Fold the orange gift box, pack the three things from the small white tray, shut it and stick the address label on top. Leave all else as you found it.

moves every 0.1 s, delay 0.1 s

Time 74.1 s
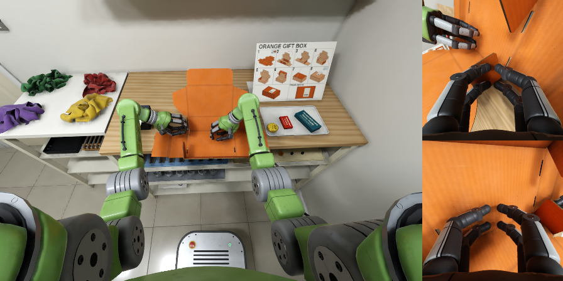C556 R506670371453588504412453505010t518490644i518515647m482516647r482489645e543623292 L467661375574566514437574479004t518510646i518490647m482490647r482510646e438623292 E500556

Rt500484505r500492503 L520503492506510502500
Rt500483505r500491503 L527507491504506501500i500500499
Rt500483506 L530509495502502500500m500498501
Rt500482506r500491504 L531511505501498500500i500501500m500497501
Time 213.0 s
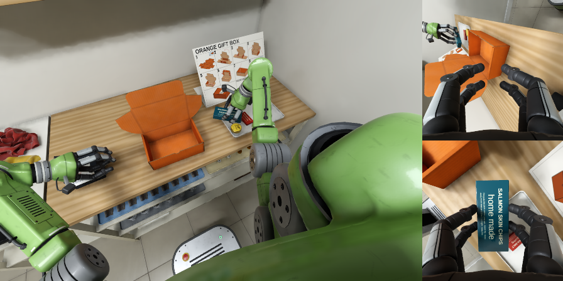C556 R513644380466594508515497599051t518467647i518534646m482534646r482467646e537606301 L409633317564559549453581464028t518522647i518478646m482478647r482522647e427614239 E474556

R444493466499483499500
R444493465500483498500
R442494465500484498500
R442495466499484499500
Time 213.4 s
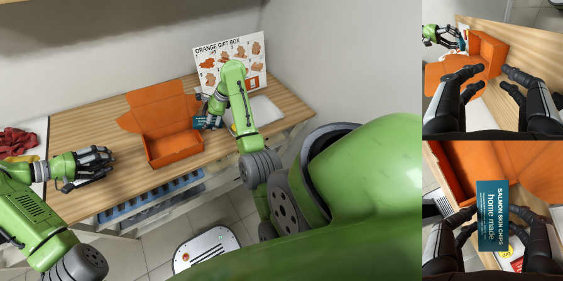C556 R490641366468595501491496600051t518467647i518534646m482534646r482467646e530605295 L409632317564559549453581464028t518522647i518478646m482478647r482522647e427614239 E474556

R442496468499484499500
R440496471499484500500
R439498474499485500500
R438500483497487502500
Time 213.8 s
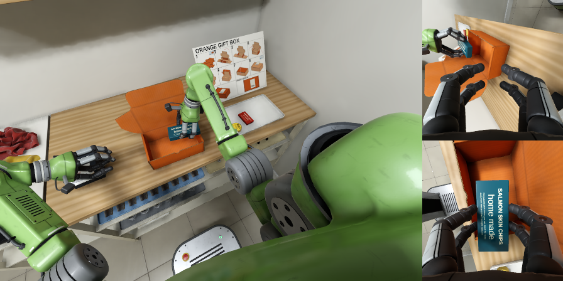C556 R465639354470595493469497595051t518467647i518534646m482534646r482467646e520602295 L409632317564559550453581464028t518522647i518478646m482478647r482522647e427614239 E474556

R441502492496490503500
R462502497497494503500
R486500498
Re496516505
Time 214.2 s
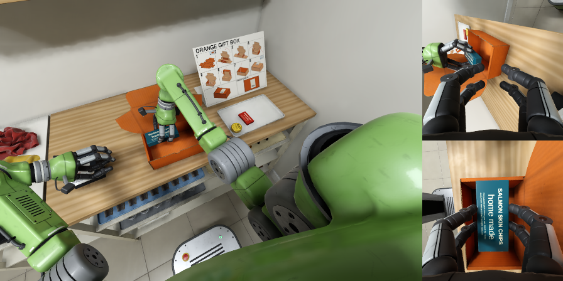C556 R449640352469594486460501592051t518467647i518534646m482534646r482467646e513600300 L409633317564559549454581464028t518522647i518478646m482478647r482522647e428614238 E474556

hold
hold
hold
R500500501
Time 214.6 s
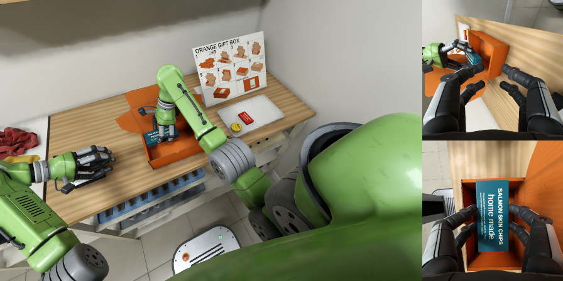C556 R448640352469594486460500592051t518467647i518534646m482534646r482467646e512600300 L409632317564559550453581464028t518522647i518478646m482478647r482522647e427614239 E474556

R501501501 L501500500
hold
hold
hold
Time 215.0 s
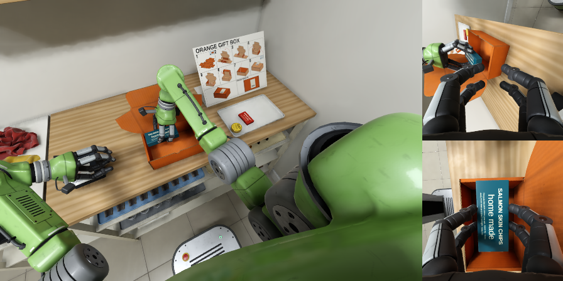C556 R449640352469594486460500592051t518467647i518534646m482534646r482467646e513600300 L409633317564559549453581464028t518522647i518478646m482478647r482522647e428614239 E474556

R502513500
R501527501
R501534501 L501499500
R501533500
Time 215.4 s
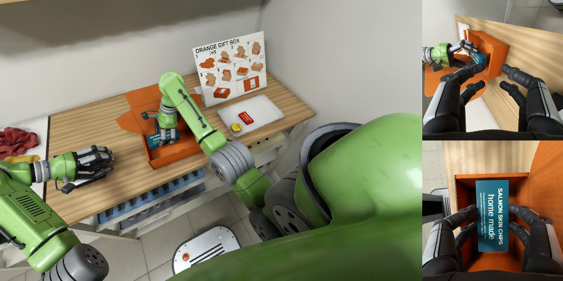C556 R448651353469594486460500592051t518467647i518534646m482534646r482467646e513605300 L409632317564559550453581464028t518522647i518478646m482478647r482522647e428614239 E474556

R502533499
R502532499
R501524499
R501515499
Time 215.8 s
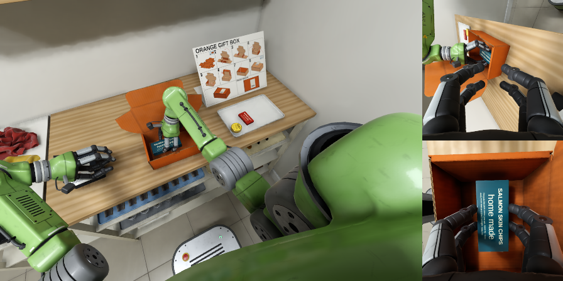C556 R449663353469594486460500592051t518467647i518534646m482534646r482467646e513611299 L409632317564559550453581464028t518522647i518478646m482478647r482522647e428614239 E474556

R501511499
R501510499
R501506499
Rt500511498i500484497m500485497r500515497
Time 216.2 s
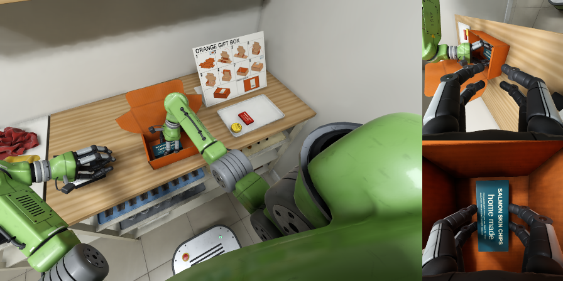C556 R449667353468594487460500592051t518467647i518534646m482534646r482467646e514613298 L409632317564559550453581464028t518522647i518478646m482478647r482522647e428614239 E474556

Rt500504499i500494499m500495499r500505499
Rt500499500i500501500m500501500r500499500
Rt500499500i500501500m500501500r500499500
Rt500498500i500501500m500501500r500498500
Rt500498500i500502500m500502500r500498500
Rt500494500i500505500m500505500r500494500
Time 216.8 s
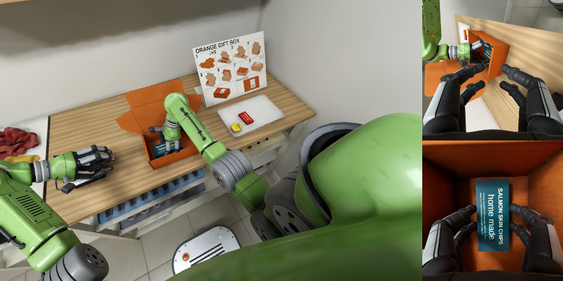C556 R449667353468594487460500592057t518464647i518537646m482537646r482465646e514613299 L409632317564559550453581464028t518522647i518478646m482478647r482522647e428614239 E474556

Rt500491500i500509500m500510500r500489500
Rt500493500i500506500m500511500r500488501
Rm500510500r500489501
Rm500507500r500491501
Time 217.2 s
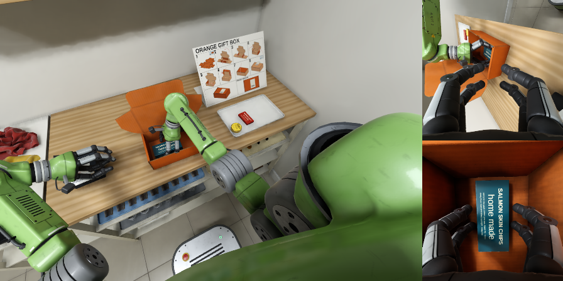C556 R449667353469594487460500592072t518456647i518544647m482546646r482457646e514613299 L409632317564559550453581464028t518522647i518478646m482478647r482522647e428614239 E474556

Rm500499500
Rm500496500r500493500
hold
hold
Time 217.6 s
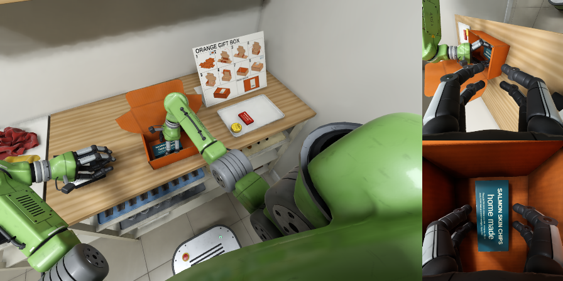C556 R449667353469594486460500592072t518456647i518544647m482545646r482454646e514612299 L409632317564559550453581464028t518522647i518478646m482478647r482522647e428614239 E474556

R501479499r500496500
R501457499
R501444500r500503500
R505446498501499500500t500503500i500497500m500497500r500503500
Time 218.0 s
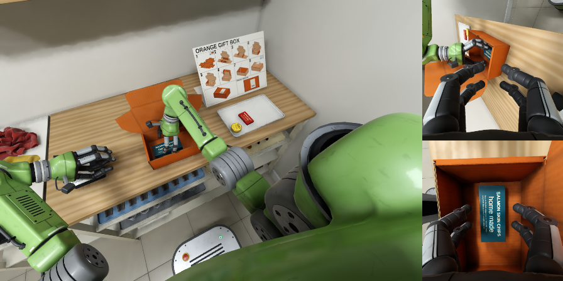C556 R449652353468594487460499592072t518456647i518544647m482544646r482451646e513606299 L409632317564559549453581464028t518522647i518478646m482478647r482522647e428614239 E474556

R523456495506492501500t500505500i500495500m500495500r500505500
R543467492511485503500r500505500
R557478496514480503500r500505500
R560484503516478502500i500499500r500505500
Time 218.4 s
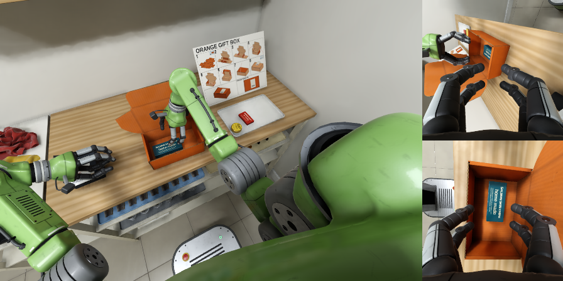C556 R464638351466594495445485582063t518460647i518540647m482540646r482456646e522603291 L409632317564559549454581464028t518522647i518478646m482478647r482522647e428614239 E474556

R559492512517477500500t500502500i500497500m500496500r500503500
R557500520517477498500t501500500i500499500m500499500r500503500
R554506527516478496500t500499500i500501500
R552509531515478494500t500499500i500501500m500501500
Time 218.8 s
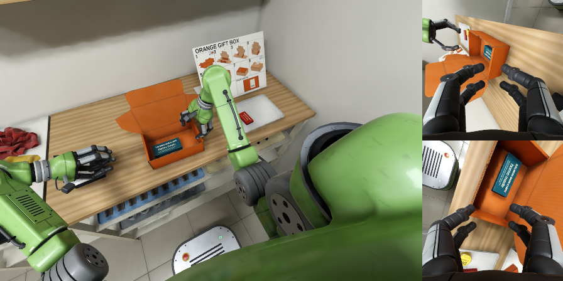C556 R487637359467594508422468554061t519461647i518538647m482538646r482460646e530610288 L409632317564559549453581464028t518522647i518478646m482478647r482522647e427614239 E474556

R550511533514478492500
R549512535514478491500
R548513536512479490500
R547513536510478488500
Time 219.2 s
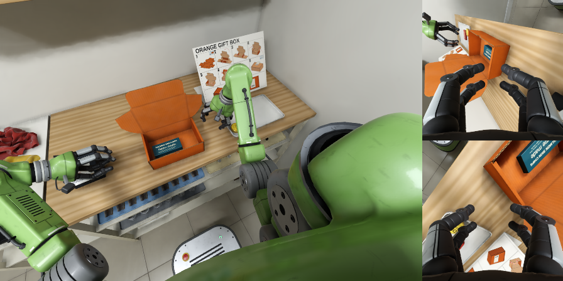C556 R507642374474595516407471521063t518461647i518539647m482539646r482460646e533615295 L409632317564559550453581464028t518522647i518478646m482478647r482522647e427614239 E474556

R547511536507477487500
R548509535505476487500
R551507534502474487500
R553504531500473486500
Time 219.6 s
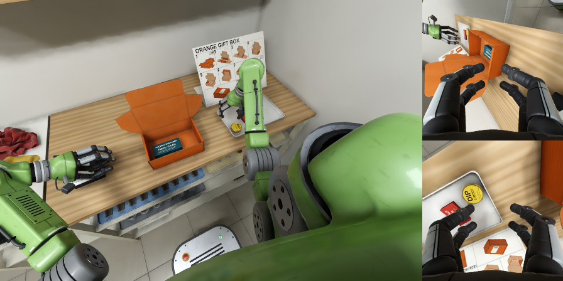C556 R527647389485598514402487485063t518461647i518539647m482539646r482460646e538615309 L409632317564559550453581464028t518522647i518478646m482478647r482522647e427614239 E474556

R555500528497472486500
R552497523494472488500
R534496513496482493500
R513497504499493497500
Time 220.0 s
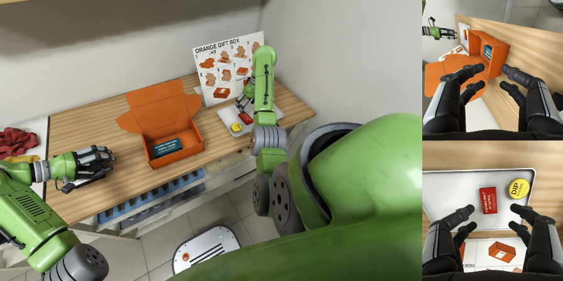C556 R547647398496600504413499451063t518461647i518539647m482539646r482460646e543608322 L409632317564559549453581464028t518522647i518478646m482478647r482522647e427614238 E474556

hold
hold
hold
hold
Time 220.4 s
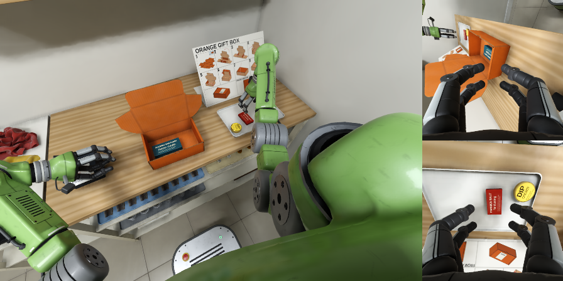C556 R548646399497600505413500450063t518461647i518539647m482539646r482460646e543608323 L409632317564559550453581464028t518522647i518478646m482478647r482522647e427614239 E474556

Re499506501 L500500499
R500499498
hold
hold
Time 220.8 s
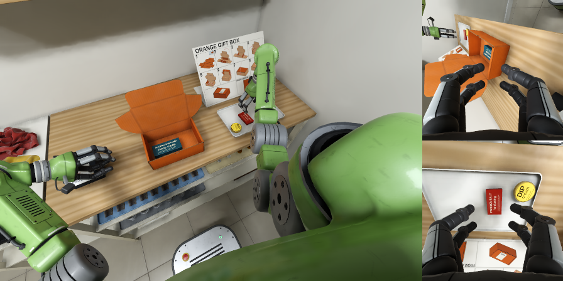C556 R547646398497600505413500451063t518461647i518539647m482539646r482460646e543609322 L409632317564559549453581464028t518522647i518478646m482478647r482522647e427614239 E474556

hold
R499510500
R498522501
R498527501
R499526501
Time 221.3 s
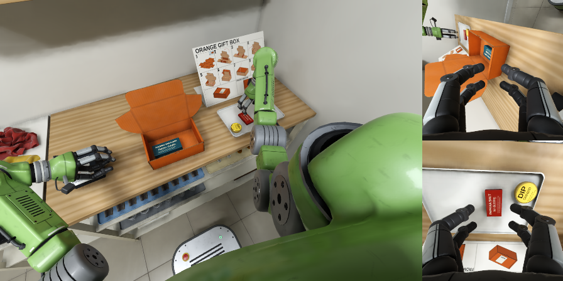C556 R547652399497600504413500451063t518461647i518539647m482539646r482460646e543612322 L409632317564559550453581464028t518522647i518478646m482478647r482522647e427614239 E474556

R499524500
R500523499
R500522498
R500521498
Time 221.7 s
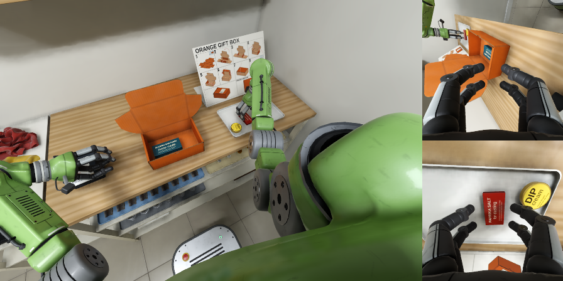C556 R547663399497600504413500450063t518461647i518539647m482539646r482460646e542617321 L409632317564559549453581464028t518522647i518478646m482478647r482522647e427614238 E474556

R500513499
R500504499
hold
hold
Rt500503500i500497500m500497500r500503500
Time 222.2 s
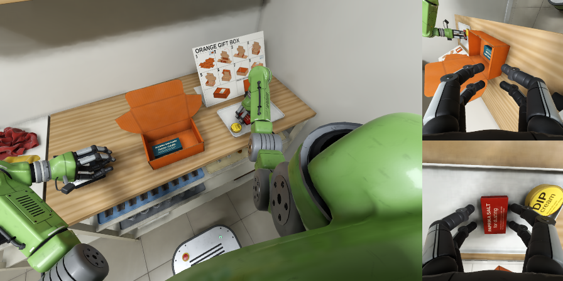C556 R547668399497600504413500451062t518461647i518539646m482539646r482460646e542619321 L409632317564559549453581464028t518522647i518478646m482478647r482522647e427614239 E474556

Rt500508500i500492500m500492500r500508500
Rt500512500i500488500m500488500r500512500
Rt500512500i500488500m500488500r500512500
Rt500512500i500488500m500488500r500512500
Rt500505500i500495500m500495500r500505500
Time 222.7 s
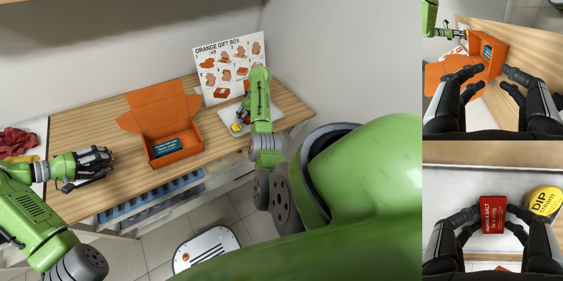C556 R547668399497600505413500451042t518472647i518530647m482529647r482471647e542619321 L409632317564559550453581464028t518522647i518478646m482478647r482522647e427614239 E474556

Rt500505498i500492498m500492498r500508498
Rt500510496i500484495m500484495r500515495
Rt500514495i500478493m500479493r500521493
hold
Ri500480494
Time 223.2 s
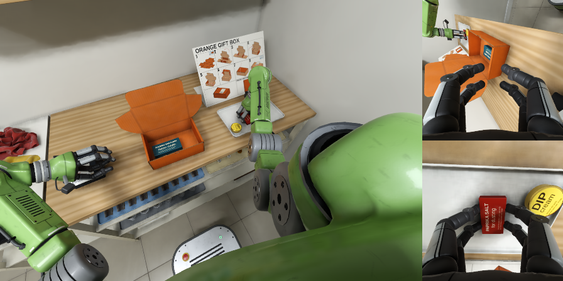C556 R547668399497600504413500451039t518473647i518528646m482527646r482472647e542619321 L409632317564559550453581464028t518522647i518478646m482478647r482522647e427614239 E474556

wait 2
R500484499
R500468499
R500459499e500485507
R496461497500499500500e498486506
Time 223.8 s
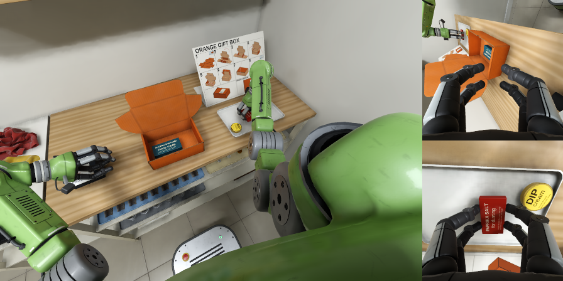C556 R547658399497600505413500451039t518473647i518528646m482527646r482472647e542615321 L409632317564559549453581464028t518522647i518478646m482478647r482522647e427614238 E474556

R476472488501495500500
R454485477501491501500
R443492470502490502500
R442490469503490503500
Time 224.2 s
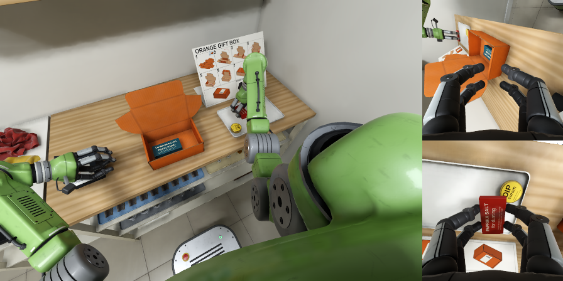C556 R531650392496600507419501442039t518473647i518528646m482527646r482472647e536616315 L409633317564559549453581464028t518522647i518478646m482478647r482522647e427614238 E474556

R442489469503490504500
R442488470503491504500
R442488470502491505500
R442488470502491505500
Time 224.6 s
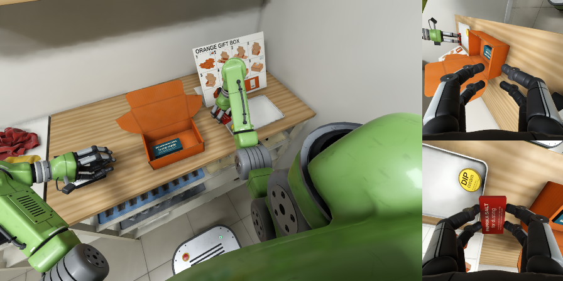C556 R507645380489599512427500431039t518473647i518528646m482527646r482472647e529617305 L409633317564559549453581464028t518522647i518478646m482478647r482522647e427614239 E474556

R442488471502491504500
R442489471502491504500 L500499499
R442490471501490503500
R442491470500489502500
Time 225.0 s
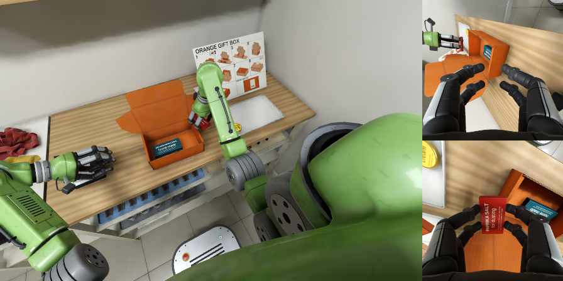C556 R482641368484598513437500422039t518473647i518528646m482527646r482472647e522616298 L409633317564559549453581464028t518522647i518478646m482478647r482522647e427614239 E474556

R442493471498488500500
R441495472497487497500
R440500473496484492500
R444505475495483488500
